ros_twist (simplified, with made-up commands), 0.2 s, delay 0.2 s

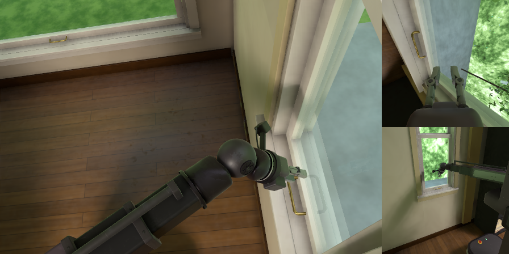R 745 335 995, 67 0 -74, 74 0 67, 21. Camera 584 95 1735, -8 47 -88, 99 -7 -12

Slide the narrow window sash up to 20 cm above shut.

twist: {linear: {x: -0.001, y: 0.000, z: -0.103}, angular: {x: -0.02, y: 0.01, z: 0.00}}
gripper: {position: 0.021}
